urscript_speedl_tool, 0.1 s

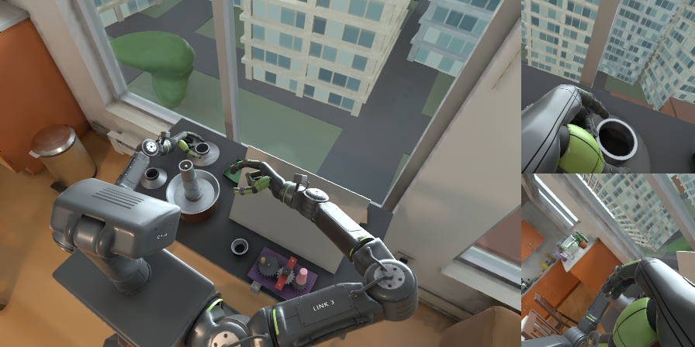R -61 761 533, -98 16 -10, -11 -4 99, 50, tips 15 14 124, 24 80 125, 6 79 125, -10 40 66, -21 39 60. L -242 1076 915, 82 57 -5, -6 0 -100, 48, tips 15 -3 125, 15 -87 125, 6 -44 74, -10 -40 66, -22 -39 60. Base. Camera 1111, 1 81 59, 100 -1 0

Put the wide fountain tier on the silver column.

speedl(in_tool([0.000, 0.000, 0.000, 0.00, 0.00, 0.00]), a=5) # right
rq_move(120) # right
set_thumb([0.000, 0.000, 0.000]) # right
set_index([0.000, 0.000, 0.000]) # right
set_middle([0.000, 0.000, 0.000]) # right
set_ring([0.000, 0.000, 0.000]) # right
set_little([0.000, 0.000, 0.000]) # right
speedl(in_tool([0.000, 0.000, 0.000, 0.00, 0.00, 0.00]), a=5) # left
rq_move(141) # left
set_thumb([0.000, -0.010, 0.000]) # left
set_index([0.000, 0.015, 0.000]) # left
set_middle([0.000, 0.000, 0.000]) # left
set_ring([0.000, 0.000, 0.000]) # left
set_little([0.000, 0.000, 0.000]) # left
set_base([0.000, 0.000, 0.00])
